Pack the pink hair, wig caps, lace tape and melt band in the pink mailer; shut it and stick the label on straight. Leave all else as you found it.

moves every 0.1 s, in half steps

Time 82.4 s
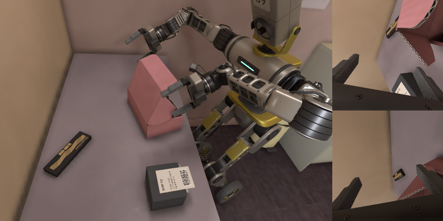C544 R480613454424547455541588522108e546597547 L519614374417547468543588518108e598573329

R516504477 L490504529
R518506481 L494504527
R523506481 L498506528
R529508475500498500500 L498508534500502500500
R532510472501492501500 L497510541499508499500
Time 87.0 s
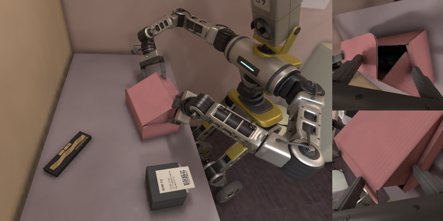C544 R508640443529570435425559530096e534597537 L528640399471571564473559424097e602602320

R489468512500500500512
R458466507499500501500
R425478495496500502500
R412506483492496503500e457496452
R413534476488490507500e456506445
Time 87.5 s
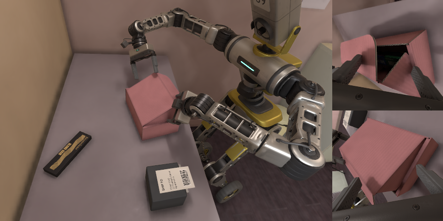C544 R495634443529569433424559528108e529596531 L528640399471571565473559424097e602602320

R416548470485486510500e454518435
R427548461482486511500e457528429
R464530445482486511500e468522443
R505512431485488510500e483510465
R530502421489494509500
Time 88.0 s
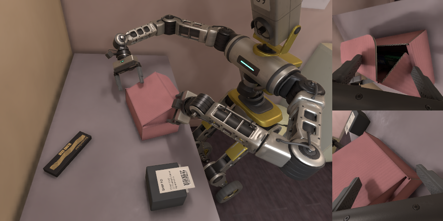C544 R481643432532561428417555510108e520601516 L528640399471571565473559424097e602602320

R540500422493498504500
R538502442496498502500
R529506466
R518512487
R513516498
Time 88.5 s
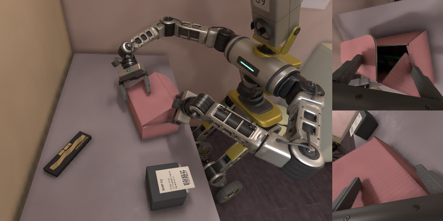C544 R490644417532559426415553505108e518602513 L528640399471571565473559424097e602602320

R506514503
R503508503
hold
hold
R501510501
R501518501
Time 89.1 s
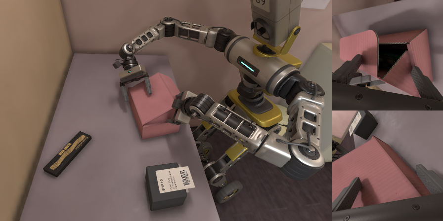C544 R491646417532558425416553506108e519603514 L528640399471571565473559424097e602602320

R500520503
R499518501
R500514500
hold
hold
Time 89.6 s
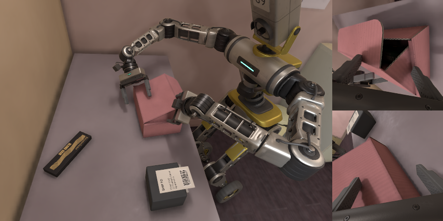C544 R491649417532558425416553506108e518604513 L528640399471571565473559424097e602602320

hold
R512490517501514501500 L500502500495506490500e483486509
R524476530501526501500 L503502500488514481500
R528476526499518504500 L506502500480510481500
R523490511497502506500 L508508497473504488500
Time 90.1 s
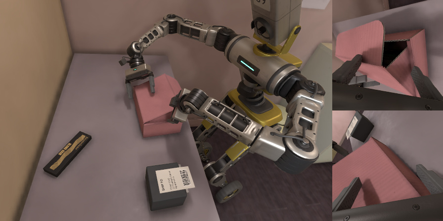C544 R495646422522559422416552516108e523601523 L529640399483578560474555421097e597598323

R513502501497494509500 L510516495469498490500
R507508498498492511500 L514520497469496490500
R506512497498492511500 L513520498471496490500
R504512498496492510500 L510520498476496491500e477474522
R501512499497494506500 L507516498483496492500e485476516
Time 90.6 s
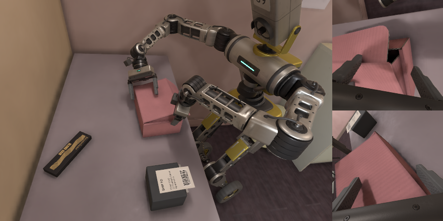C544 R497647421522559422411545510108e524602524 L532644398488591539479537409097e591590328

R501512499499496504500 L504508498489496495500
hold
hold
R500502500
hold
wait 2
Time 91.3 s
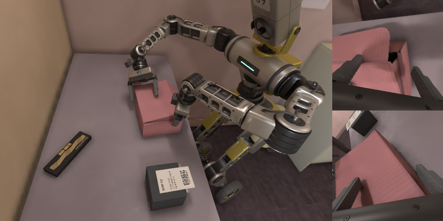C544 R498649421522559422410543507108e524603524 L532645398491594533482531407097e590588330

L514484502497494494500
L530466509494488486500
L549462541488478475500
L562472577481470468500e457446561
L556492607475468465500e434448597
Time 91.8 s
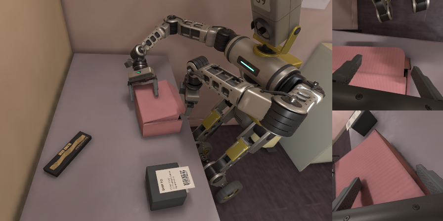C544 R498649421522559422410543507108e524603524 L543639409504598522505521402097e585580336

R499500501 L539510619473468467500e422468624
R497494503503506494500 L515524613474470473500e428488633
R496486502505512486500 L497526593477476481500e445502624
R494484503505514483500 L489516553485486489500
R494486503505514483500 L488500516
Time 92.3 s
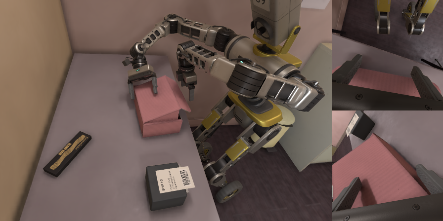C544 R497647422522559422416552516108e524601524 L545643431520598505527499404097e570576366

R494488503505512483500 L486486498
R494488503505510486500 L487480496
R496492502503506491500 L491486497
hold
hold
hold
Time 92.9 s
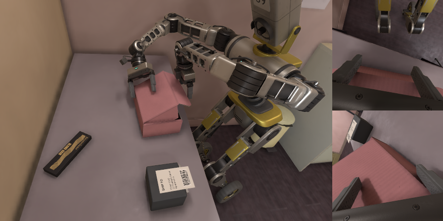C544 R496645422522559422422558522108e524600524 L543640431520598505527500404097e570576367

L487506496500500503500
L476514494499500504500
L471524492496500510500
L470528491496500516500
L466526490496500519500e500494506
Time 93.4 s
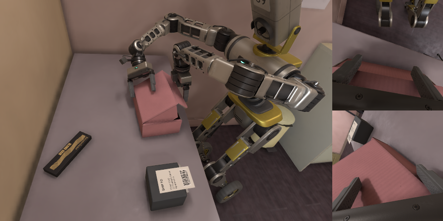C544 R495644422522558422422559522108e524600524 L538645429513599504527500404097e569577367

L461522489494500519500e500494508
L459512489494500519500e499496507
L460504490496500516500e500494506
L474498492e500496503
L487496496
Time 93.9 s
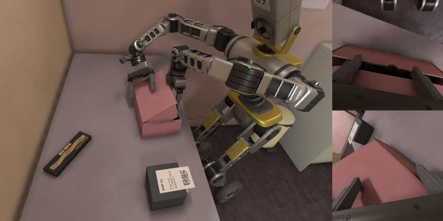C544 R495643422522558421422559522108e524600524 L530648427501600500527500404097e569577369

L494496497500500503500
hold
hold
R506510503502496504500 L496496499
R509512503502494507500
